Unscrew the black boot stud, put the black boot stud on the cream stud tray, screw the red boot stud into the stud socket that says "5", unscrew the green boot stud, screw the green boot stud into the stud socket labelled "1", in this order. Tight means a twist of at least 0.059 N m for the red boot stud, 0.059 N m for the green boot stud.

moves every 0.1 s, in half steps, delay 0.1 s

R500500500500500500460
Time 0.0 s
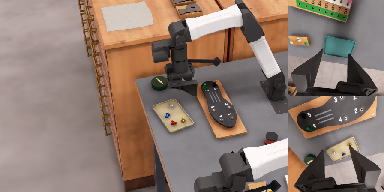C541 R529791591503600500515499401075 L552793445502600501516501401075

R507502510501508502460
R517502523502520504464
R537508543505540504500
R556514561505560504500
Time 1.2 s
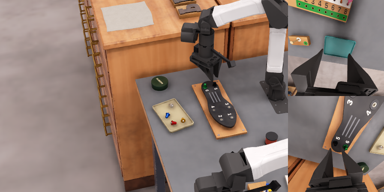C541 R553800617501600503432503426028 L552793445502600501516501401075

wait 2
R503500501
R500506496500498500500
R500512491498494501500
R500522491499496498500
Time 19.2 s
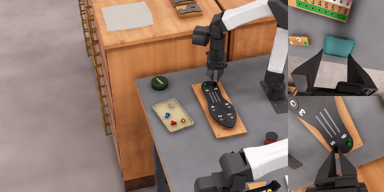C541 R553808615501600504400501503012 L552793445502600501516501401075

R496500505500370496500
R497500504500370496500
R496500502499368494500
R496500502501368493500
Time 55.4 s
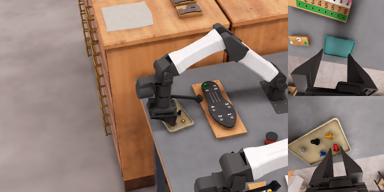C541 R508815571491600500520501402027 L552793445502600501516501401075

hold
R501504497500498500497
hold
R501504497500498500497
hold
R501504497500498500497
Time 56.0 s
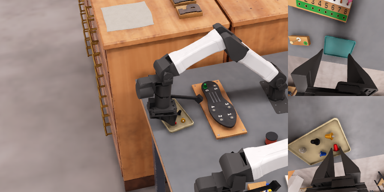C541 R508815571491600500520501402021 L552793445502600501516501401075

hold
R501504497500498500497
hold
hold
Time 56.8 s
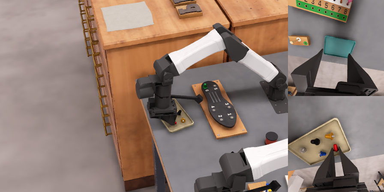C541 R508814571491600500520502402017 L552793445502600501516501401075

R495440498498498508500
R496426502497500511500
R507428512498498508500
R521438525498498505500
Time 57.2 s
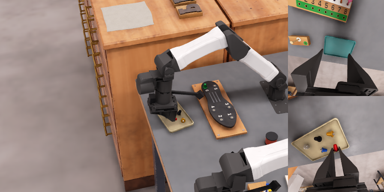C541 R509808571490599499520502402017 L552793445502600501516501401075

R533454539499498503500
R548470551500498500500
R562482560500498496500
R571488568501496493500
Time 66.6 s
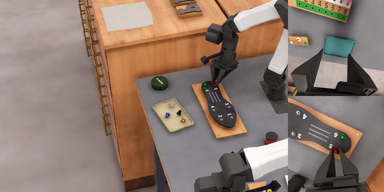C541 R553808615482597482425499566016 L552793445502600501516501401075

hold
R499500498
R499492498503502501500
R498482501504500500500
R498480501
hold
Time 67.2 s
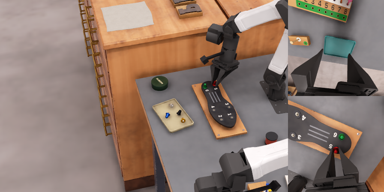C541 R553808615483597483425499567016 L552793445502600501516501401075

hold
R496480502502502504510
R496480502502502504508
hold
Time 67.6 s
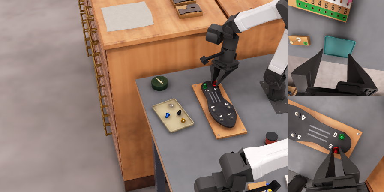C541 R553808615482597484425498567025 L552793445502600501516501401075

R497488499500500500500
R498492501506478499500
R501498502517440498500
R503504501526406493500
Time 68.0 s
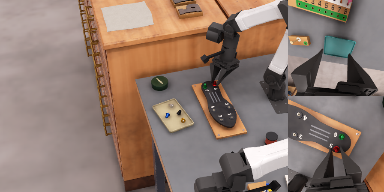C541 R553806615483597485420496560024 L552793445502600501516501401075

R503502501531390490500
R501498502530388488500
R500494504526386486500
R498496505520386487500
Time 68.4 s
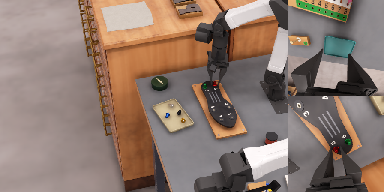C541 R553807615496600496400496493024 L552793445502600501516501401075

R497498504510384490500
R499498503503382494500
R496498502500384496500
R496498502500384496500
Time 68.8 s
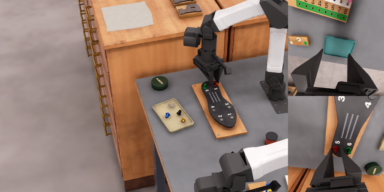C541 R553806615502600502433503426024 L552793445502600501516501401075

R495498503500384496500
R497498504501384497500
R501498502501384497500
R504498500501408497475
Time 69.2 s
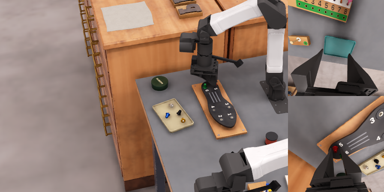C541 R553806615501600503502503400024 L552793445502600501516501401075

R506498499502448499500
hold
R507496496
R506496499500520500500
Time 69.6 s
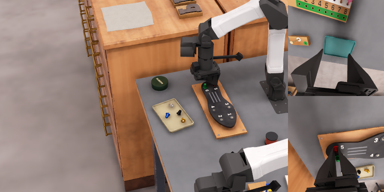C541 R553806616501600504532504405012 L552793445502600501516501401075

R501498502499562503500
R501498502499598503500
R504498500499614503500
R504498500499616503500
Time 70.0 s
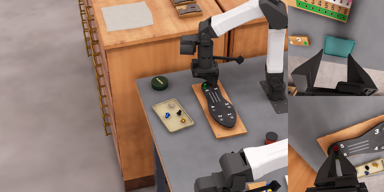C541 R553806616501600504491504400012 L552793445502600501516501401075

R504498500499618503500
R504500500500618504500
R504500500500616504500
R504500500500614504500
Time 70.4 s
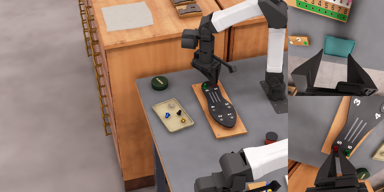C541 R553807616501600504431503428012 L552793445502600501516501401075

R503500501502614504500
R504500500502614504500
R506500499501616502500
R506500499501616502500
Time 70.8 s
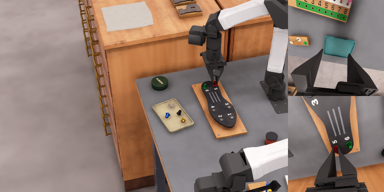C541 R553807616502600503400502504012 L552793445502600501516501401075

R504502495502614504500
R506502494502590504500
R507502496500552500500
R508502498499518498500
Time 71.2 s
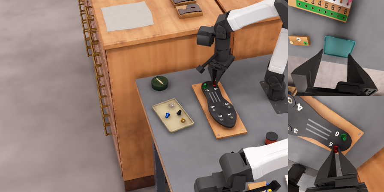C541 R553807615501600503423499564012 L552793445502600501516501401075

hold
hold
R507502496499502498513
hold
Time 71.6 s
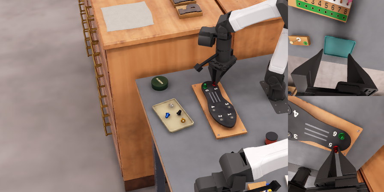C541 R553807615501600503425499566011 L552793445502600501516501401075

hold
hold
R504500500499476498500
R497498504499432498500
R490496503497394499500
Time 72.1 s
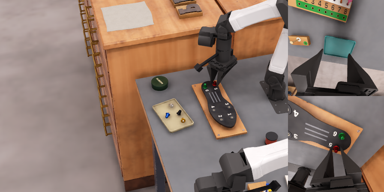C541 R554807615501600503419499559024 L552793445502600501516501401075

R486496503498374501500
R488498500498368501500
R491498500499368498500
R493498499498368496500
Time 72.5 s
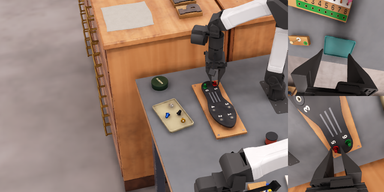C541 R553807615501600503402501482024 L552793445502600501516501401075

R496498500498368496500
R497498499498370496500
R497498499498368496500
R499498498498366496500
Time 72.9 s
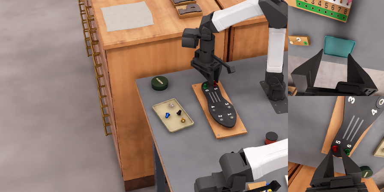C541 R553806615501600502440502420024 L552793445502600501516501401075

R502498499498366496500
R502498499501366497500
R501500497501368497500
R504498498499368498500
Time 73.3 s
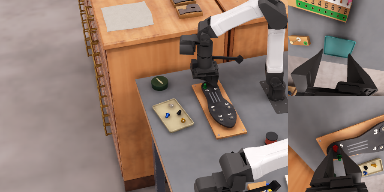C541 R552806615501600502523502403024 L552793445502600501516501401075

R500496500499368498500
R502496499499368498500
R505500497500368496500
R506500499500370496500
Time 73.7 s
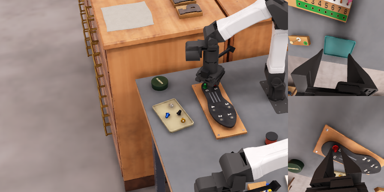C541 R552806615500600502594500465024 L552793445502600501516501401075

R506500503500372496500
R506500503499398498475
R508502502499440498500
hold
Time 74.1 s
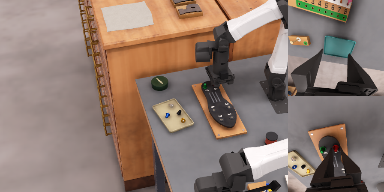C541 R553806615500600502594499533014 L552793445502600501516501401075

R506502503501496497500
R504500503502524499500
R493498499501568502500
R489498501500608504500
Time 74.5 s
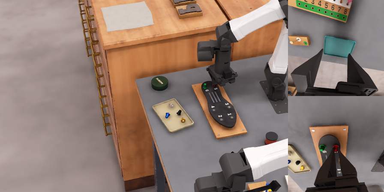C541 R552806615499600502594500533011 L552793445502600501516501401075

R491500505500628504500
R494500506500634504500
R495500503499632503500
R496500502501632502500
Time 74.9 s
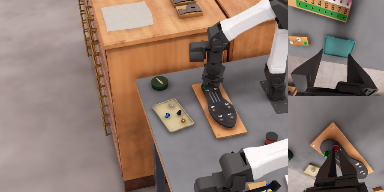C541 R552806615500600502593501463011 L552793445502600501516501401075

R498502501501632502500
R500502500501634502500
R502502499499634503500
R504502498499634503500
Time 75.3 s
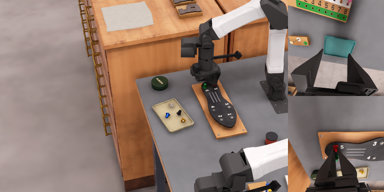C541 R552806616500600503522503403011 L552793445502600501516501401075

R507500496498634501500
R509500495498634501500
R506500494497632504500
R506500494497632504500
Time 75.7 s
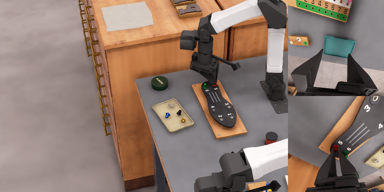C541 R553806616501600504449503414011 L552793445502600501516501401075

R505502493497630504500
R507502492497632504500
R509502491496632502500
R508502489496632502500
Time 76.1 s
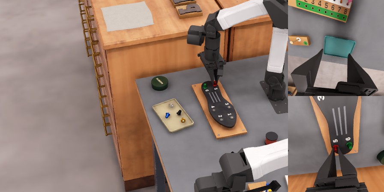C541 R553807616501600504401501483011 L552793445502600501516501401075

R507502487496630502500
R505502488496604502500
R506502490496558500500
hold
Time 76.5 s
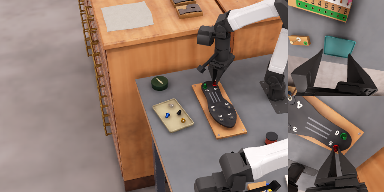C541 R553807616501600504420499560011 L552793445502600501516501401075

R506502490497504499500
hold
hold
R506502490497500499513
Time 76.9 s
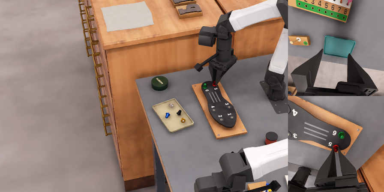C541 R553807615502600504425499567011 L552793445502600501516501401075

hold
hold
R503500494
R498498496496476500500
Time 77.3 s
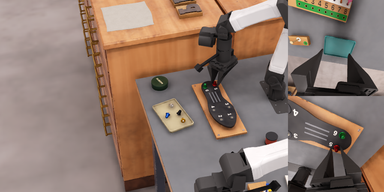C541 R554807615502600504425499566024 L552793445502600501516501401075

R490498503496434500500
R485496506498394501500
R482496505498376501500
R487498500498368501500
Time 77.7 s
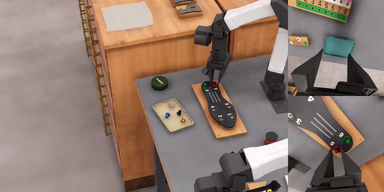C541 R553807615501600503401501514024 L552793445502600501516501401075

R491500500497368499500
R495500498497366499500
R495498498498366496500
R495498498498370496500
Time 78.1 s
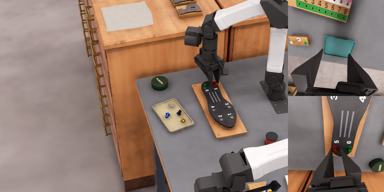C541 R553807615501600502419502441024 L552793445502600501516501401075

R495498498498370496500
R497498499499368498500
R500498500499368498500
R502498499499370498500
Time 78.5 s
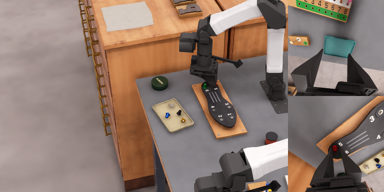C541 R553806615501600502492502400024 L552793445502600501516501401075

R502498499499368498500
R502496499500370500500
R499496498500368500500
R501498497499368498500
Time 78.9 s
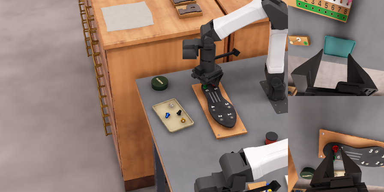C541 R552806615501600502570501429024 L552793445502600501516501401075

R504500498500366496500
R507500501500368496500
R508500502498372496500
R508500502499396498475
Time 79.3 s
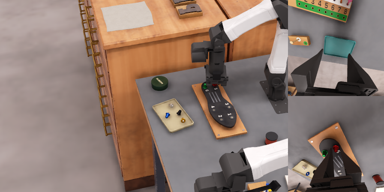C541 R553806615501600502598499518024 L552793445502600501516501401075

R507502501499444498500
R506502503
hold
R503500501500524500500
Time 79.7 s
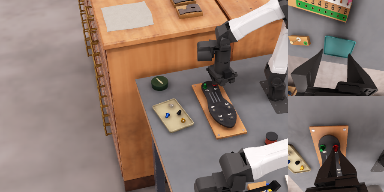C541 R552806615501600502591499541011 L552793445502600501516501401075

R494498497502568504500
R491498496502606504500
R491500500500628504500
R493500504500634504500
